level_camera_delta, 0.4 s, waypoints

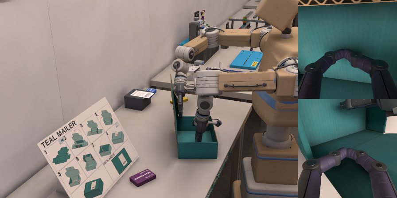R 126 745 1513, -4 76 -64, -13 -64 -76, 0, tips 0 -7 144, 0 3 144. L 193 846 1418, -10 98 20, -5 19 -98, 0, tips 0 0 143, 0 -9 145. Base. Camera 1662, -1 40 92, 100 3 0

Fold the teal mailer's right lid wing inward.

R582495499520499505500t500522488i500469479 L502510499499500500500t500482489i500534478 B500500500
